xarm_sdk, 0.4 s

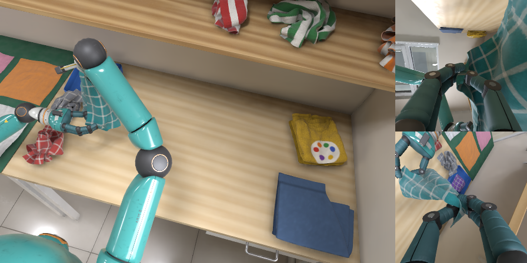R 636 49 1209, 45 50 -74, 50 55 67, 0, tips 0 -3 145, 12 0 146, -12 3 148. L 556 45 999, 12 -99 -9, 99 12 0, 0, tips 0 7 146, 12 -1 146, -12 -5 148. Base. Camera 109 -404 1842, 53 8 -84, 25 -97 6
right.set_servo_cartesian([635.8, 48.8, 1208.6, 138.0, -0.1, 137.8])
right.set_gripper_position(0)
right.move_thumb(0.0, -2.7, 144.8)
right.move_index(11.5, 0.4, 146.1)
right.move_middle(-11.5, 3.2, 147.8)
left.set_servo_cartesian([556.4, 44.6, 998.9, 177.8, 84.7, 94.7])
left.set_gripper_position(0)
left.move_thumb(0.0, 6.7, 146.1)
left.move_index(11.5, -0.8, 145.5)
left.move_middle(-11.5, -5.3, 148.3)
base.move(0.0, 0.0, 0.0)

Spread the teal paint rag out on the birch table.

right.set_servo_cartesian([635.7, 48.7, 1208.7, 138.0, -0.1, 137.9])
right.move_thumb(0.0, 25.2, 125.3)
right.move_index(11.5, -21.2, 132.3)
right.move_middle(-11.5, -23.0, 132.2)
left.move_thumb(0.0, -24.6, 125.7)
left.move_index(11.5, 18.1, 133.6)
left.move_middle(-11.5, 22.5, 132.2)
